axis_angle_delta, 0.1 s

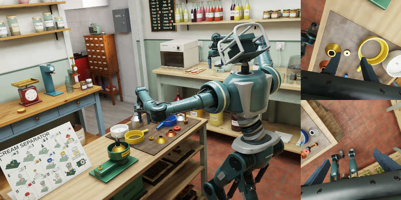R 476 -203 397, 0 0 -100, 0 -100 0, 110. L 402 479 169, 1 0 -100, 85 53 1, 50. Base. Camera -955 1119 870, 83 -43 -35, -49 -87 -10

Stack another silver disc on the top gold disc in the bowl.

right position: 0.0 0.0 0.0
left position: 2.1 -4.9 -1.0; rotation: -0.94 -0.32 -0.15 0.2
base: 0.0 0.0 0.0
